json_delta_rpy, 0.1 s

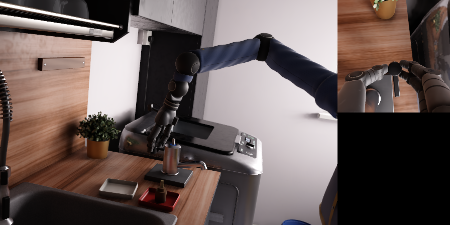R 777 -338 81, 29 -4 -96, -13 -99 1, 25, tips 0 -24 175, 15 24 178, -15 24 178. Camera 400 975 490, 24 -95 -19, -96 -26 11

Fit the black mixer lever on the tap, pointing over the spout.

{"arm": {"position": {"x": -8.5, "y": 7.0, "z": 18.3}, "grip": 0.06, "thumb": {"thumb_x": 0.0, "thumb_y": 3.5, "thumb_z": -2.0}, "index": {"index_x": 0.0, "index_y": -2.5, "index_z": -1.0}, "middle": {"middle_x": 0.0, "middle_y": -2.5, "middle_z": -1.0}}}
